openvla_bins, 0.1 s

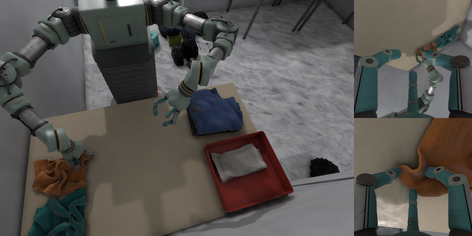R -462 186 856, -5 44 90, -100 -4 -4, 50, tips 0 -33 147, 28 17 147, -29 17 147. L -56 -4 710, -55 61 57, 28 78 -56, 50, tips 0 33 147, 29 -17 147, -28 -16 146. Base. Camera 897, 5 -44 -90

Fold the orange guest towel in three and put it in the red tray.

128 128 129 128 128 128 90 128 128 128 128 128 128 128 128 128 128 128 128 128 128 128 89 128 128 128 128 128 128 128 128 128 128 128 128
